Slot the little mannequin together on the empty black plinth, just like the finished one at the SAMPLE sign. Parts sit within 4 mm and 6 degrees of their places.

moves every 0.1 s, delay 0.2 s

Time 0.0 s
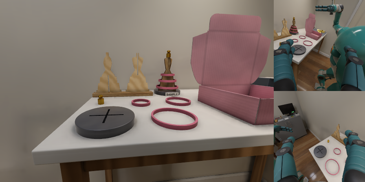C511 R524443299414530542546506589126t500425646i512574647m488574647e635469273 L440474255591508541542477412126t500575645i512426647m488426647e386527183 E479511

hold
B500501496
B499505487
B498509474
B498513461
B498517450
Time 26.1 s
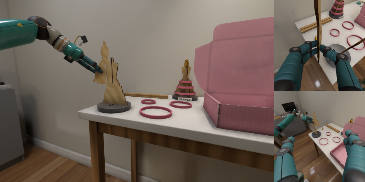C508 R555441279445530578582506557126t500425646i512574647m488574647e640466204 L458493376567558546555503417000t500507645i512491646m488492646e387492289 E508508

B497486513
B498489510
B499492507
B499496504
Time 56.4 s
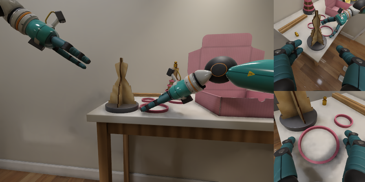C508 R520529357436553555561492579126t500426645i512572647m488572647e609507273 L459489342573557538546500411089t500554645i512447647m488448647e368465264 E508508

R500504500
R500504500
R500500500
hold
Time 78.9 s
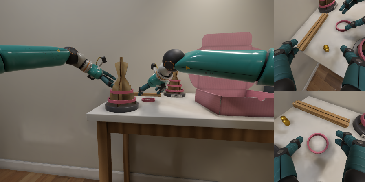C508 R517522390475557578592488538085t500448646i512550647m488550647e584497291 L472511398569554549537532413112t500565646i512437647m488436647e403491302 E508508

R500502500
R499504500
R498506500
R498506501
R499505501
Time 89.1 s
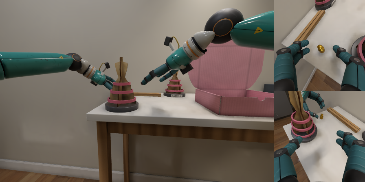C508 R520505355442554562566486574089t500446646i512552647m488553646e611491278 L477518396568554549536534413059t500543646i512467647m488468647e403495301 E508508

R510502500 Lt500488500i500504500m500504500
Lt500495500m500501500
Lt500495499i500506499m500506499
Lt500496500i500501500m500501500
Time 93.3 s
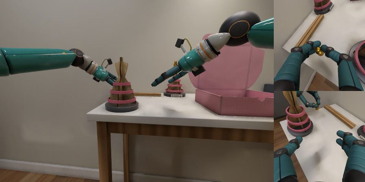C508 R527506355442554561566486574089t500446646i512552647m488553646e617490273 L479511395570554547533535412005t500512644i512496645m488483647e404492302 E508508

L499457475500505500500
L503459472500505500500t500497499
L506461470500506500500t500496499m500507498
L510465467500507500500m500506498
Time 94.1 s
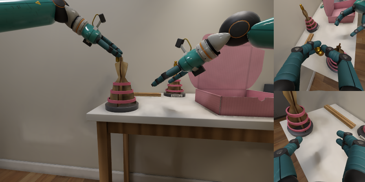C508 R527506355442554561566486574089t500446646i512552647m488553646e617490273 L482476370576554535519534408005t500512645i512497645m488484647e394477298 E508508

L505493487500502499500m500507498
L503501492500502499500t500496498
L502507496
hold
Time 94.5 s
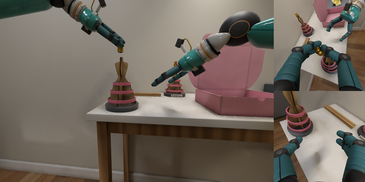C508 R527506355442554561566486574089t500446646i512552647m488553646e617490273 L486470361578554532514534407004t500512646i512497645m488484647e393474297 E508508

L500502500
hold
hold
L500504499
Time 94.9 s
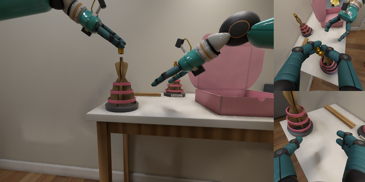C508 R527506355442554561566486574089t500446646i512552647m488553646e617490273 L486472360579553531513534407004t500512645i512498645m488484647e392475297 E508508

L501508497
L501506498
hold
hold
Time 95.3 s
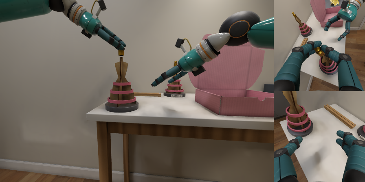C508 R527506355442554561566486574089t500446646i512552647m488553646e617490273 L486474359579553531513534407004t500512645i512498645m488484647e391476296 E508508

L500501500501500500500
L500502500
L500504500501500499500
L500504500
L500504500
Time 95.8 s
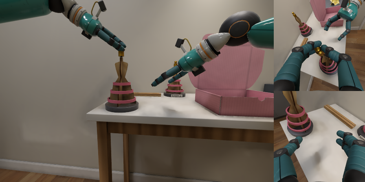C508 R527506355442554561566486574089t500446646i512552647m488553646e617490273 L486474360579553531513535407004t500512645i512498645m488484647e391476296 E508508

L500504500
L500505500
L500505500
L500504500
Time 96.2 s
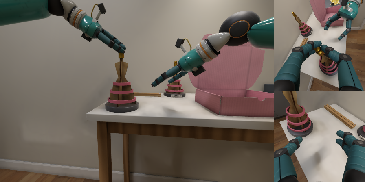C508 R527506355442554561566486574089t500446646i512552647m488553646e617490273 L486476360579552532514535407004t500512645i512498645m488484647e391477295 E508508

L500504500
L500505500
L500505500
L500504500
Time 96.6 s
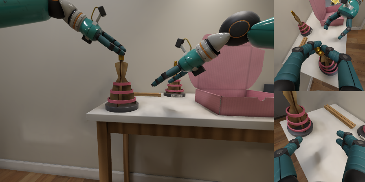C508 R527506355442554561566486574089t500446646i512552647m488553646e617490273 L487478360579552532514535407004t500512645i512498645m488484647e390478295 E508508

L500503500i500501499
L500500500t500494498i500502499m500509497
hold
hold
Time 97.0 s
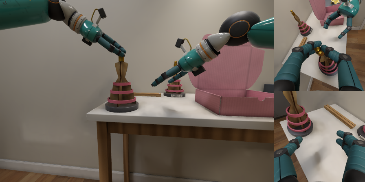C508 R527506355442554561566486574089t500446646i512552647m488553646e617490273 L487479360579552532514536408004t500512645i512498645m488484647e390479295 E508508

Lt500494498m500510497
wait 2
Lt500497499m500506498
Lt500499500m500501500
Lt500501500i500498500m500499500
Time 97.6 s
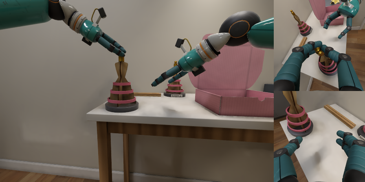C508 R527506355442554561566486574089t500446646i512552647m488553646e617490273 L487479360579552532514535407003t500511645i512499644m488484647e390479295 E508508

Lt500503500i500497500m500497500
Lt500504499i500495500m500496499
Lt500508500i500488501m500493499
Lt500510500i500483502m500492500
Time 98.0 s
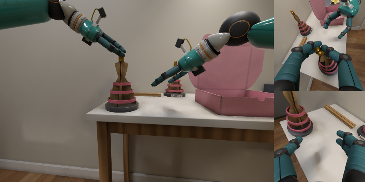C508 R527506355442554561566486574089t500446646i512552647m488553646e617490273 L487479359579552531514535407007t500513645i512497644m488481647e390479295 E508508

Lt500507501i500485502m500497500
Lm500501500
Lm500503500
Li500498500
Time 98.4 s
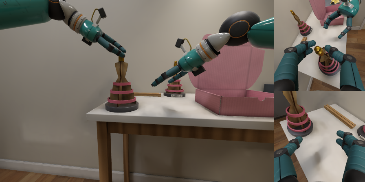C508 R527506355442554561566486574089t500446646i512552647m488553646e617490273 L487479360579552532514535407027t500523645i512481646m488475647e390479295 E508508

hold
hold
L492495497
L485489494
L479484491
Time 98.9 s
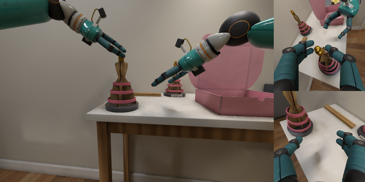C508 R527506355442554561566486574089t500446646i512552647m488553646e617490273 L486479359579552531513535407028t500523646i512478646m488478647e390479295 E508508

L476481490
L473476490
L471473489
L473474489
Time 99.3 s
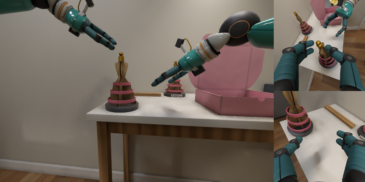C508 R527506355442554561566486574089t500446646i512552647m488553646e617490273 L476471355579552532514535407028t500523646i512478646m488478647e385475290 E508508

L477477490
L482483493
L488488496
L494494498
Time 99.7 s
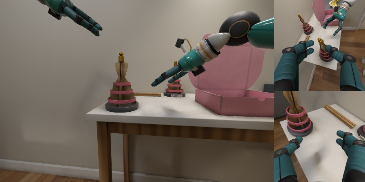C508 R527506355442554561566486574089t500446646i512552647m488553646e617490273 L465461351579552532514535407028t500523646i512478646m488478647e379469283 E508508

hold
hold
hold
L500500500
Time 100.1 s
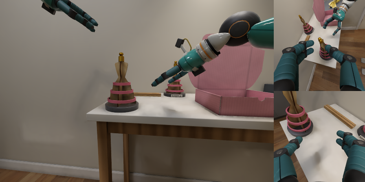C508 R527506355442554561566486574089t500446646i512552647m488553646e617490273 L463458350579552532514535407028t500523646i512478646m488478647e378468281 E508508

hold
hold
hold
hold
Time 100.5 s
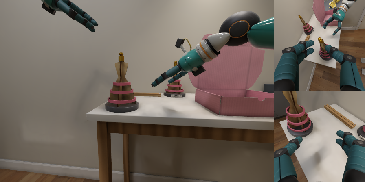C508 R527506355442554561566486574089t500446646i512552647m488553646e617490273 L463458350579552532514535407028t500523646i512478646m488478647e378468281 E508508

hold
hold
hold
hold
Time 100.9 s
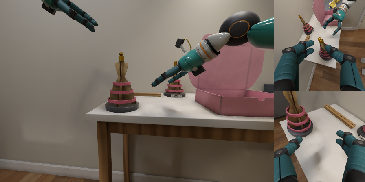C508 R527506355442554561566486574089t500446646i512552647m488553646e617490273 L463458350579552532514535407028t500523646i512478646m488478647e378468281 E508508

done
